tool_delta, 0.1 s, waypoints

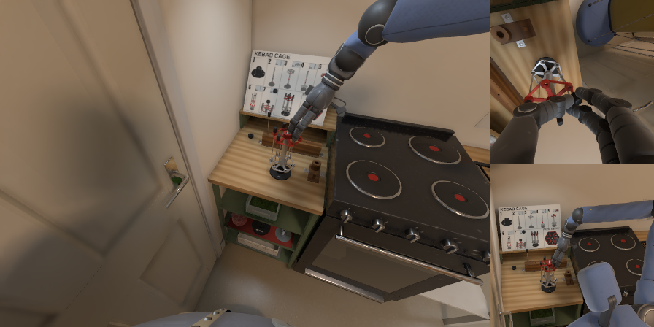R 175 397 542, -43 90 -9, -55 -33 -77, 0, tips 0 -9 174, 15 14 178, -15 -1 173. Base. Camera 656, 0 71 70, 100 0 0

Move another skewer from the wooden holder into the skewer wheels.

R500499500498501501500t500526484i500472487m500488493 B500500500
